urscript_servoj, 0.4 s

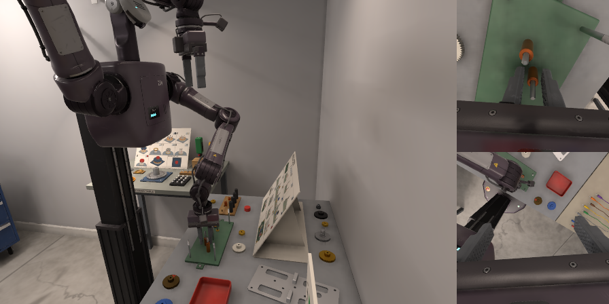R joints 171 31 -122 117 -80 66 125, 333 -139 606, 0 1 -100, 59 -81 -1, 110. L joints 62 -1 -115 84 -63 -26 100, 290 -54 33, 0 1 -100, -96 -27 0, 23. Torso joints 937. Base. Camera 579 -795 622, -23 93 -30, 97 22 -5
servoj([2.9769, 0.5445, -2.1247, 2.0363, -1.3948, 1.1464, 2.1838]) # right
rq_move(0) # right
servoj([1.0800, -0.0101, -2.0089, 1.4575, -1.0927, -0.4453, 1.7396]) # left
rq_move(202) # left
set_torso([0.937])
set_base([0.000, 0.000, 0.0000])

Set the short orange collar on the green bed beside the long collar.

servoj([2.9758, 0.5460, -2.1236, 2.0385, -1.3936, 1.1448, 2.1865]) # right
servoj([1.1683, 0.0208, -1.9391, 1.6118, -1.2165, -0.4213, 1.8610]) # left
